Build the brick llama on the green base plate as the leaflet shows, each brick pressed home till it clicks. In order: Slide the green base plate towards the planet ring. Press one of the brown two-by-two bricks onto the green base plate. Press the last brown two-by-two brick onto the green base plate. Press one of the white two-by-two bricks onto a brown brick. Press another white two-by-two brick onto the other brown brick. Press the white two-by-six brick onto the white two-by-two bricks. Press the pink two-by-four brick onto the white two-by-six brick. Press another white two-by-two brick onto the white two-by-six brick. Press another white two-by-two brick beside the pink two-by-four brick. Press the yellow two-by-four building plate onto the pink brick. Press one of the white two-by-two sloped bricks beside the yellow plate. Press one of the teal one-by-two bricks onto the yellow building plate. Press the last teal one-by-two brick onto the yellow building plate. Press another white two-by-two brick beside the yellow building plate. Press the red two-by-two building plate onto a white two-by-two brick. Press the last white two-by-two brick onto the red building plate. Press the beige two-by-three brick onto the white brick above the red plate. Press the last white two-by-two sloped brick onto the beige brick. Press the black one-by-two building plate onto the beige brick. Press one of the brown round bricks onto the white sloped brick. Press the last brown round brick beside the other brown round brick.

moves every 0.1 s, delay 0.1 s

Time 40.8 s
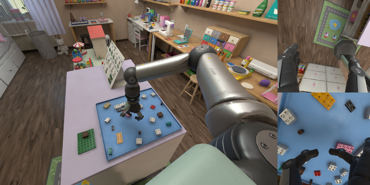C543 R496655355499600500421499561024t500478629i523602629m500520631r477602629e564554350 L331589237501600501585499552126t500576645i523426647m500426647r477426647e387495186 E468543

R561499518500524499500
R561500517500522499500
R559501517500521500500
R555507516500518500500
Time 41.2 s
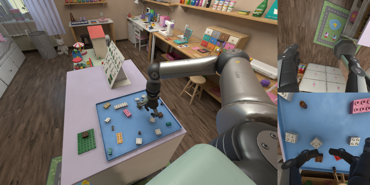C543 R522655363500600500447500585024t500478629i523602629m500520631r477602629e587556341 L331590237501600501585499552126t500576645i523426647m500426647r477426647e387495186 E468543

R548513514500515500500
R530518509500509500500
R512520504500503499500
R503513501
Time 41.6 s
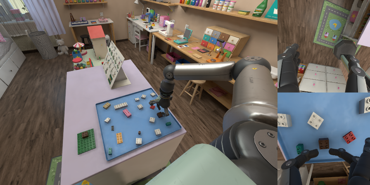C543 R536662368500600500460500592024t500478629i523602629m500520631r477602629e595559337 L331590237501600501585499552126t500576645i523426647m500426647r477426647e386495186 E468543

R500504499
hold
hold
hold
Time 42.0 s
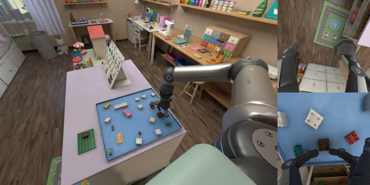C543 R537664367500600500460500592024t500478629i523602629m500520631r477602629e595560337 L331590237501600501585499552126t500576645i523426647m500426647r477426647e387495186 E468543

hold
R499499499
R498499499
hold
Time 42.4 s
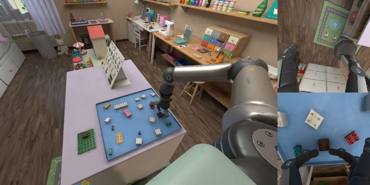C543 R536664367500600500460500592024t500478629i523602629m500520631r477602629e595560337 L331590237501600500585499552126t500576645i523426647m500426647r477426647e387495186 E468543

hold
hold
R499502499500499501500
R497504499
R498505499
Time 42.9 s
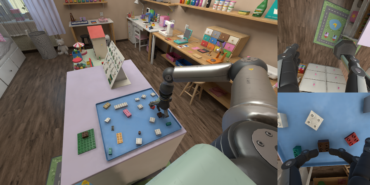C543 R535665367500600500459500591024t500478629i523602629m500520631r477602629e594560337 L331590237501600501585499552126t500576645i523426647m500426647r477426647e387495186 E468543

R500505499
R501504499
hold
hold
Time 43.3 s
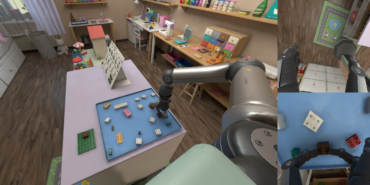C543 R535666367500600500459500591024t500478629i523602629m500520631r477602629e594561337 L331590237501600501585499552126t500576645i523426647m500426647r477426647e387495186 E468543

hold
Rt500504500m500496500
R499500500t500505500m500495500
Rm500495500
R500499499t500504500m500495500
Rt500500499m500498499
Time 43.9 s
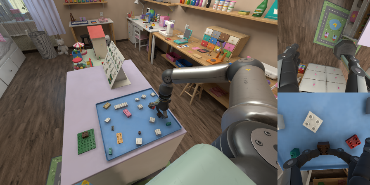C543 R535666367500600500459500591017t500482629i523602629m500517631r477602629e593561338 L331590237501600501585499552126t500576645i523426647m500426647r477426647e387495186 E468543

R501498499t500502497i500497503m500494496r500498501
R501495499t500504496i500494505m500490494r500495504
R500491499t500506496i500494505m500490494r500494505
R500484499t500507497i500494505m500489495r500494505
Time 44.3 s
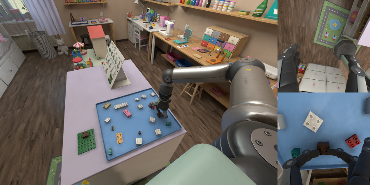C543 R535665367499600500459500591017t500481629i523599632m500516631r477599632e594560337 L331590237501600500585499552126t500576645i523426647m500426647r477426647e387495186 E468543

R496478497500499500500i500494505r500494505
R481477490500494500500i500493505r500493505
R464480483500489500500i500494504r500493504e477491515 Le500500502
R451489477500484499500i500496503m500489494r500493504e463493521
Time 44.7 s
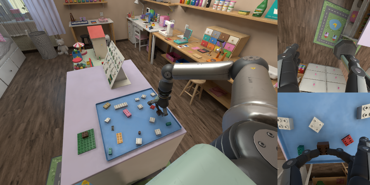C543 R529656364499600500454500589017t500481629i523591638m500516631r477592638e590557339 L331589237500600501585499552126t500576645i523426647m500426647r477426647e387495186 E468543

R445496474500480499500i500495503r500493504e455497523
R444501473500477500500r500493504e451498521
R443501473500476501500t500507496i500498501r500493504
R444501473500475500500i500498501r500494503
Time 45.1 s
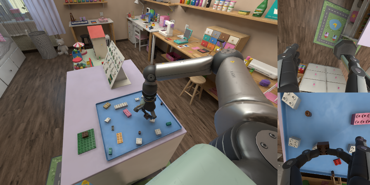C543 R505655354500600500428500570017t500481629i523586642m500516631r477583643e570556348 L331590237501600500585499552126t500576645i523426647m500426647r477426647e387495186 E468543

R444501473500474500500i500497501
R444501473500474500500e439500507
R443501473500473501500i500497501r500498501e440499503
R444500473500473501500i500496502e441500499
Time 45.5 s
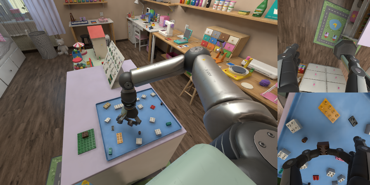C543 R483656343501600500409501541017t500481629i523583643m500516631r477579645e550556352 L331590237501600500585499552126t500576645i523426647m500426647r477426647e387495186 E468543

R445500473500474500500i500495502e439500494
R445501473500475500500e439500489
R445502473500475501500e440491483
R445500474500477501500e440487477
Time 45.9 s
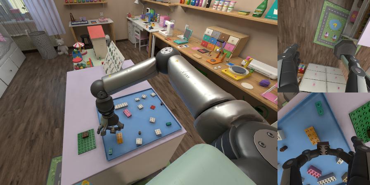C543 R458657332501600500400501502017t500481629i523578645m500516631r477578645e523556349 L331590237501600500585499552126t500576645i523426647m500426647r477426647e387495186 E468543

R446500475500478501500
R449502475500481501500
R454505477500484501500
R469510485501491501500
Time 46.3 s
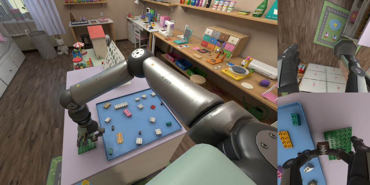C543 R432658319500600500406500466017t500481629i523577645m500516631r477578645e494554335 L331590237501600501585499552126t500576645i523426647m500426647r477426647e388494186 E468543

R485514492501497501500
R495510497
hold
hold
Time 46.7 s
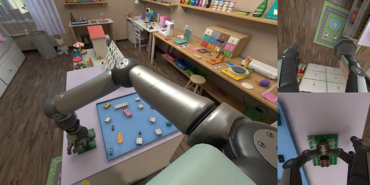C543 R425662316500600500408500461017t500481629i523577645m500516631r477578645e490557331 L332590237501600501585499552126t500576645i523426647m500426647r477426647e388494187 E468543

hold
hold
hold
hold
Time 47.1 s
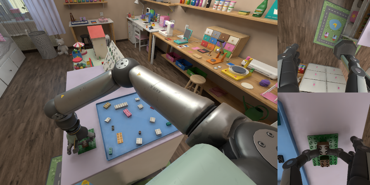C543 R425662317500600500408500461017t500481629i523577645m500516631r477578645e490557331 L332590237501600501585499552126t500576645i523426647m500426647r477426647e388494186 E468543

R503499500
hold
hold
hold
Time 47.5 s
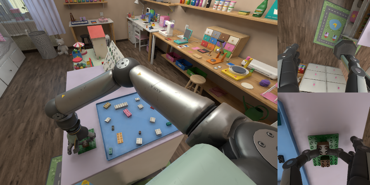C543 R425662317500600500408500461017t500481629i523577645m500516631r477578645e490557332 L332590237501600501585499552126t500576645i523426647m500426647r477426647e388494186 E468543

R500503500
R500506500
hold
R501501500
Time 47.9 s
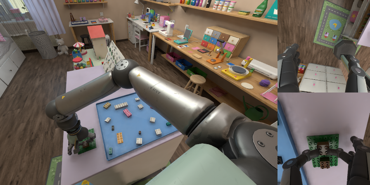C543 R425664317500600500408500461017t500481629i523577645m500516631r477578645e490559331 L332590237501600501585499552126t500576645i523426647m500426647r477426647e388494186 E468543

hold
hold
R502499499
R502500499
R502501500
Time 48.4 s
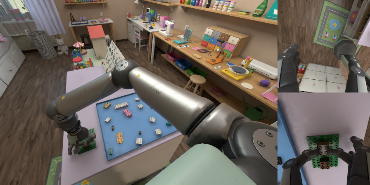C543 R425664317500600500408500461017t500481629i523577645m500516631r477578645e490559331 L332590237501600501585499552126t500576645i523426647m500426647r477426647e388494186 E468543

R502502500
R502503500
R502505500
R502507499
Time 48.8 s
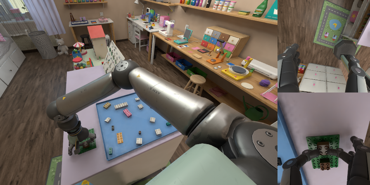C543 R425665317499600500408500461017t500481629i523577645m500516631r477578645e490560331 L332589237501600501585499552126t500576645i523426647m500426647r477426647e388494187 E468543

R502508499
R502507500
hold
hold
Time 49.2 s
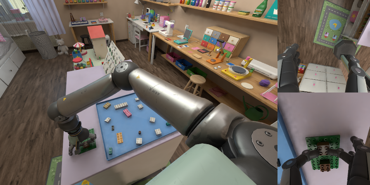C543 R424666317499600501408500461017t500481628i523577645m500516630r477578645e489560331 L331590237501600501585499552126t500576645i523426647m500426647r477426647e388494187 E468543

R502502499t500505499m500491497e496499498
R501499499t500502499m500497499
R501498499t500499500m500500499
R501496499m500501500
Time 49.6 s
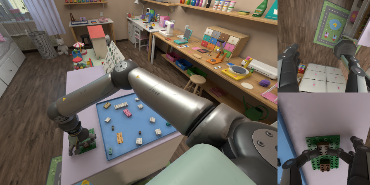C543 R425666317500600500408500461017t500481628i523577645m500516630r477578645e489559331 L331590237501600501585499552126t500576645i523426647m500426647r477426647e388494187 E468543

R502493499500500500500t500498500
R503489500m500502500
R506486505i500512494m500503500r500512493
R512485512500501500500i500514492r500517490
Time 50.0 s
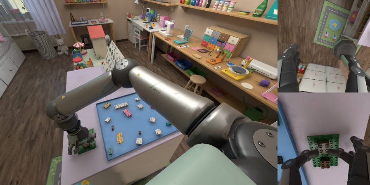C543 R426662318500600500408500461020t500479628i523579644m500518630r477579644e491557332 L332590237501600501585499552126t500576645i523426647m500426647r477426647e388494187 E468543

R523485525500504500500i500517490m500502501r500517490
R533485536500507500500i500515490r500512492
R540488542499510500500i500511492r500509493e538489523
R543490546499511500500t500500501i500507494r500507494
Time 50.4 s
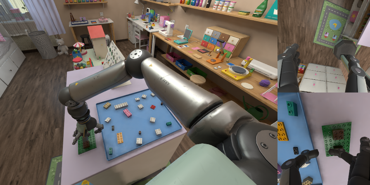C543 R438656332500600500404500470023t500479628i523600632m500520631r477598633e505552341 L332590237501600501585499552126t500576645i523426647m500426647r477426647e388494186 E468543

R543493547500511500500
R544497546500512500500
R543499546500512500500i500502498e538498512
R543500547500512500500e536497509
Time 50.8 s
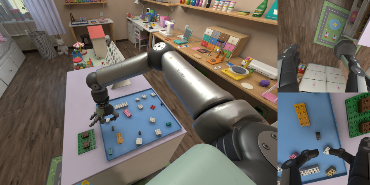C543 R457655352500600500401500488023t500479629i523598633m500520631r477602630e524551349 L331590237501600501585499552126t500576645i523426647m500426647r477426647e387495186 E468543

R543499548500513500500
R544499547500513499500i500503498
R544499547501513499500i500505495
R543500546501513500500i500504496
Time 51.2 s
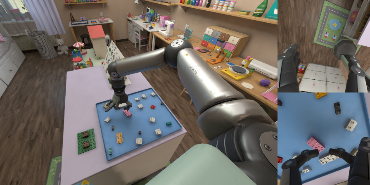C543 R473654371500600500400500505023t500479629i523599633m500520631r477602629e535550351 L331589237501600501585499552126t500576645i523426647m500426647r477426647e388494186 E468543

R544500547500513500500i500503497e519500501
R544499547500512500500
R542498547501511500500
R543501546501510500500
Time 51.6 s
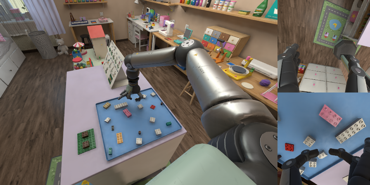C543 R494654394500600500404500526023t500479629i523602630m500520631r477602629e547551352 L331589237501600501585499552126t500576645i523426647m500426647r477426647e388494186 E468543

R540506542500509500500
R535512536500508500500
R521518522501505500500
R508520508
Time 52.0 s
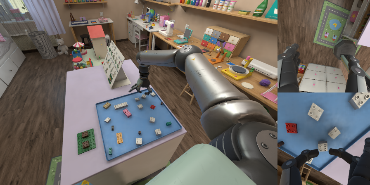C543 R508658409500600499407500537023t500479629i523602629m500520631r477602629e546555352 L331589237501600501585499552126t500576645i523426647m500426647r477426647e387494186 E468543

R502513501
hold
hold
R501499499
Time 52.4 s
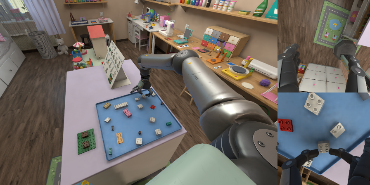C543 R509663410500600500407500537023t500479629i523602629m500520631r477602629e545559352 L331589237501600501585499552126t500576645i523426647m500426647r477426647e388494186 E468543

R501500500
R500502500
R500504501
R501505500
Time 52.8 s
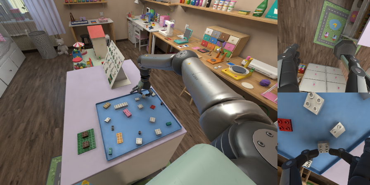C543 R509664411500600500407500537023t500479629i523602629m500520631r477602629e544560352 L331589237501600501585499552126t500576645i523426647m500426647r477426647e388494186 E468543

R501505499
R500503499
R500501499
hold
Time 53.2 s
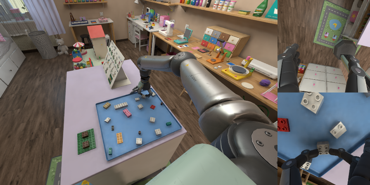C543 R508666411500600500407500537023t500479629i523602629m500520631r477602629e543561352 L331589237501600501585499552126t500576645i523426647m500426647r477426647e388494186 E468543

hold
hold
hold
R501499498
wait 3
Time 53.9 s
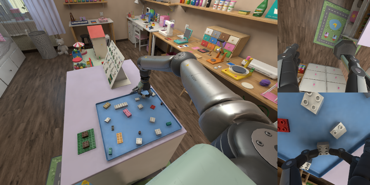C543 R508666411500600500407500537023t500479629i523602629m500520631r477602629e543561352 L331589237501600501585499552126t500576645i523426647m500426647r477426647e388494186 E468543

R502500499t500504500m500496500
Rt500505500m500495500
Rm500495500
Rt500504500m500495500
Rt500500499m500497498
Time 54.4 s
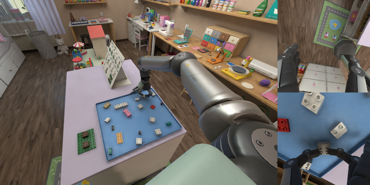C543 R509666411500600500407500537017t500482630i523602629m500517632r477602629e543561352 L331589237501600501585499552126t500576645i523426647m500426647r477426647e388494186 E468543

Rt500503497i500496503m500493496r500496504
R501497499t500505496i500494505m500489493r500494505
R501491499i500494505r500494505
R500483498t500507496i500494505m500489494r500494505e497488500
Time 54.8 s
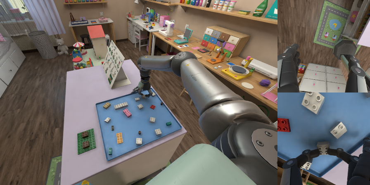C543 R509664411500600500407500537017t500481629i523597633m500516631r477597634e544560352 L331589237501600500585499552126t500576645i523426647m500426647r477426647e388494186 E468543

R497477496500499500500i500493505m500489495r500494505e499484500 Le498500503
R485475486500497500500i500493504r500493505
R473478473499494500500i500493504
R462483465500492500500i500493504
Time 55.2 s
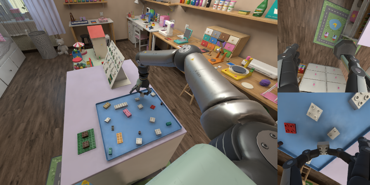C543 R504656407500600500406500534017t500481629i523590638m500516631r477591639e545555352 L331589237501600501585499552126t500576645i523426647m500426647r477426647e387495186 E468543

R457495459500490499500i500494504r500496502
R454499458500489500500i500494503r500495503e480495499
R454499458499488500500i500494503r500495503
R454498458499487500500i500494503r500495503
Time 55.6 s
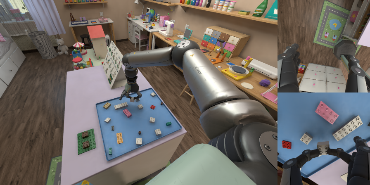C543 R482654387501600500401501516017t500481629i523582643m500516631r477585642e539550351 L331590237501600500585499552126t500576645i523426647m500426647r477426647e387495186 E468543

R455499458500487501500
R455499458500487501500e469498495
R455498458499486500500
R454498458500486500500
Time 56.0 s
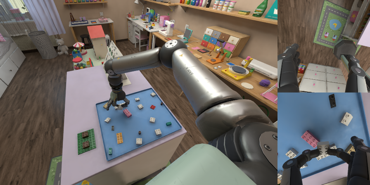C543 R462653369501600500400501496017t500481629i523578645m500516631r477582644e526549349 L331590237501600501585499552126t500576645i523426647m500426647r477426647e387495186 E468543

R454499458500487501500
R456499458500488501500
R456498459500488501500e456499481
R455498459500488500500
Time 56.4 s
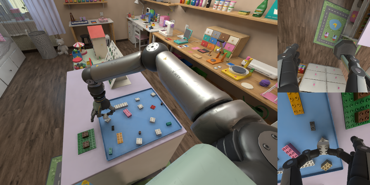C543 R441653351500600500403500476017t500481629i523578645m500516631r477582644e509550343 L331590237501600500585499552126t500576645i523426647m500426647r477426647e388494186 E468543

R456498459500489500500
R458501460500490501500
R463504465500492501500
R475509476500495500500
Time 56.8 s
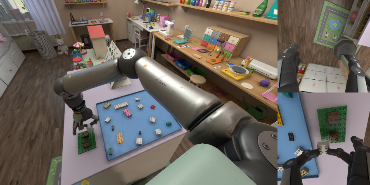C543 R422654334500600500407500462017t500481629i523578645m500516631r477582644e491552332 L332590237501600501585499552126t500576645i523426647m500426647r477426647e388494186 E468543

R488512488
R497509495500500501500
R501502499
hold
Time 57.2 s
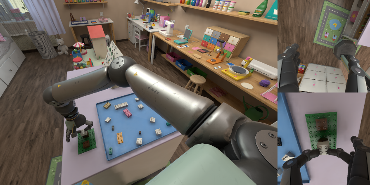C543 R419657331500600500408500461017t500481629i523578645m500516631r477582644e487555329 L332589237501600501585499552126t500576645i523426647m500426647r477426647e388494186 E468543

hold
hold
hold
hold
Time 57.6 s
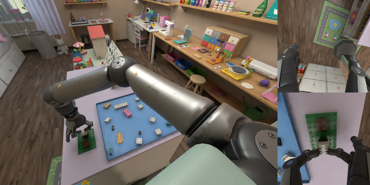C543 R419657331500600500408500461017t500481629i523578645m500516631r477582644e487555329 L332589237501600501585499552126t500576645i523426647m500426647r477426647e388494186 E468543

R502499501
hold
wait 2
R501503500
R501506501
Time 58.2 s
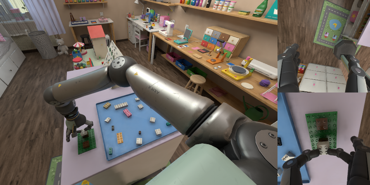C543 R419657331500600500408500461017t500481629i523578645m500516631r477582644e487555329 L332589237501600501585499552126t500576645i523426647m500426647r477426647e388494186 E468543

R501504501
hold
hold
hold
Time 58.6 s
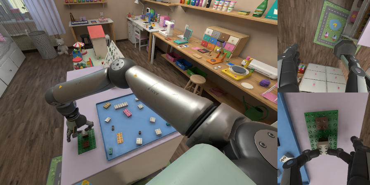C543 R419659331500600500408500461017t500481629i523578645m500516631r477582644e487556329 L332589237501600501585499552126t500576645i523426647m500426647r477426647e388494186 E468543

R501500499
R501501499
R502501499
R502501499
R502503499
